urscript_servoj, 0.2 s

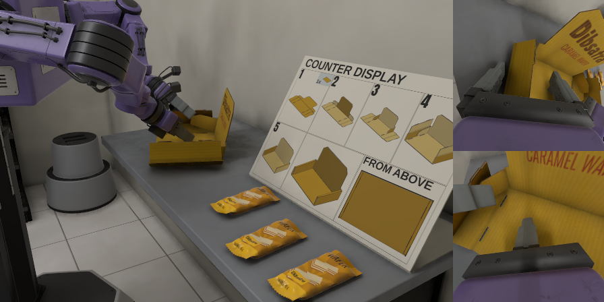R joints 87 33 61 123 -2 64 74, 459 4 21, 64 40 -66, 53 -85 1, 0. L joints 99 55 49 135 -10 60 116, 467 116 49, 73 -32 -60, 0 -89 46, 94. Torso joints 712. Base. Camera 462 -1073 386, 9 93 -35, 100 -10 0
servoj([1.5226, 0.5779, 1.0695, 2.1482, -0.0336, 1.1160, 1.2885]) # right
rq_move(255) # right
servoj([1.7237, 0.9562, 0.8532, 2.3532, -0.1819, 1.0391, 2.0333]) # left
rq_move(1) # left
set_torso([0.712])
set_base([0.000, 0.000, 0.0000])

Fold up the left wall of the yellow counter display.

servoj([1.5108, 0.5673, 1.0627, 2.1212, -0.0070, 1.0996, 1.2845]) # right
servoj([1.7513, 0.9889, 0.8834, 2.3736, -0.1273, 0.9890, 2.0551]) # left
rq_move(0) # left
set_torso([0.711])
set_base([0.000, 0.000, -0.0005])
